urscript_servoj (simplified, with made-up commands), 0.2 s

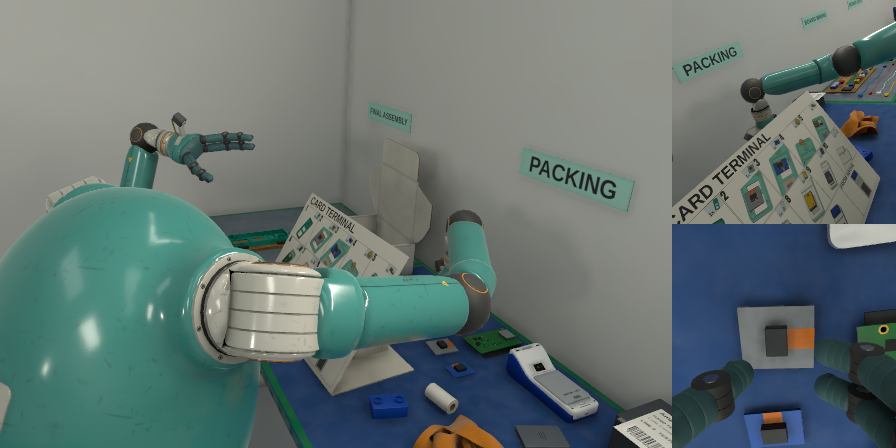R joints 84 32 -49 55 68 -96 62, 617 -149 54, -2 2 -100, 89 -45 -3, 35, tips 0 -26 146, 12 25 146, -12 25 146. L joints 35 42 47 116 -58 94 -134, 369 290 382, 29 -95 -7, -91 -25 -34, 126, tips 0 75 145, 12 -74 147, -12 -74 147. Torso joints 450. Base. Camera -283 -637 659, 69 63 -35, 69 -72 4
right: servoj([1.4717, 0.5629, -0.8519, 0.9645, 1.1790, -1.6698, 1.0787])
right: rq_move(185)
right: set_thumb([0.000, -0.026, 0.146])
right: set_index([0.012, 0.025, 0.146])
right: set_middle([-0.012, 0.025, 0.146])
left: servoj([0.6169, 0.7248, 0.8224, 2.0318, -1.0162, 1.6451, -2.3302])
left: rq_move(0)
left: set_thumb([0.000, 0.075, 0.145])
left: set_index([0.012, -0.074, 0.147])
left: set_middle([-0.012, -0.074, 0.147])
set_torso([0.450])
set_base([0.000, 0.000, 0.0000])

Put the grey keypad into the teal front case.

right: servoj([1.4701, 0.5559, -0.8574, 0.9559, 1.1710, -1.6660, 1.0802])
right: rq_move(184)
right: set_thumb([0.000, -0.027, 0.146])
right: set_index([0.012, 0.026, 0.147])
right: set_middle([-0.012, 0.026, 0.147])
